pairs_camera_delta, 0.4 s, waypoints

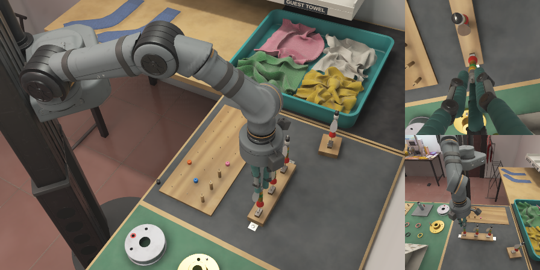R 149 128 1138, 9 66 75, 100 -5 -7, 12. Base. Camera 1908, -9 -65 -75

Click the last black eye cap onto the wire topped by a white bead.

position x=-1 y=+0 z=+0 grip=+18
